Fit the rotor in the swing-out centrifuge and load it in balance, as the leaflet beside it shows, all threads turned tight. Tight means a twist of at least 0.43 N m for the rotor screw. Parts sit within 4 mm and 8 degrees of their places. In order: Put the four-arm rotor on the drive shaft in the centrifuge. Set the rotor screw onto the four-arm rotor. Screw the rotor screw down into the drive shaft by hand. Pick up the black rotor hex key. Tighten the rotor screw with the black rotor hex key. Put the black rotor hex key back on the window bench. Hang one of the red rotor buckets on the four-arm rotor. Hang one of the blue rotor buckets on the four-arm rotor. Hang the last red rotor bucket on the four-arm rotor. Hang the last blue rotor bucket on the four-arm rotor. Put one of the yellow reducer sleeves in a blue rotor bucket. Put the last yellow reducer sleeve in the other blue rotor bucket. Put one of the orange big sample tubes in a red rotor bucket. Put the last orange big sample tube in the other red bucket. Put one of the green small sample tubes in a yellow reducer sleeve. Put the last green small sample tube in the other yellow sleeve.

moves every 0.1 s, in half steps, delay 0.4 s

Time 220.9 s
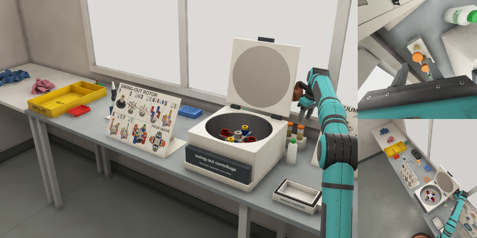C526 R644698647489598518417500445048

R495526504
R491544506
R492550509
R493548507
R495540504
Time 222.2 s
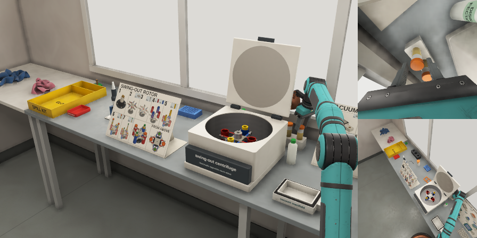C526 R642709649489598518417500445048

hold
hold
hold
R499496497500500500496
hold
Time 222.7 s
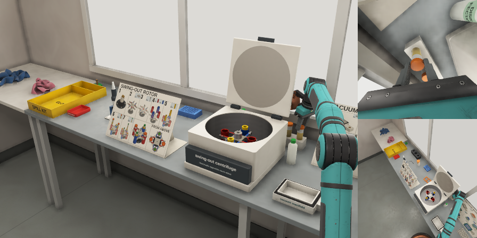C526 R642709649489598517417500445033

hold
R499474497
R499450497
R502418497
R503398495503502502500
R513380492513510509500
R525370483526520515500
R539360458534534517500
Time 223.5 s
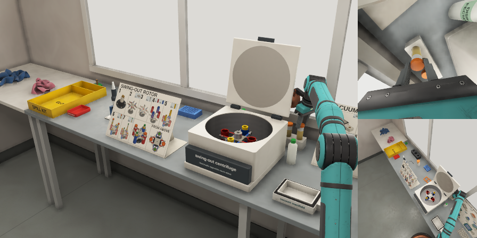C526 R642704649489598517417500445033

R544356431536546517500
R534360403528552511500
R519366383515552505500
R493378371500546500500
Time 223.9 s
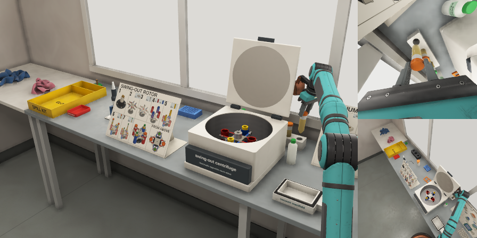C526 R645685648485595528412500452033

R469390366488538497500
R441408374482526496500
R416426386478514496500
R387448408476498497500
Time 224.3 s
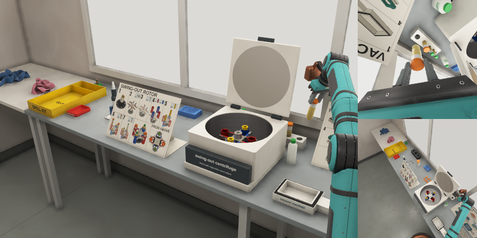C526 R649665632490590542403500478033

R363468432478480497500
R342488457480460496500
R327504477484442496500
R320520495488432498500
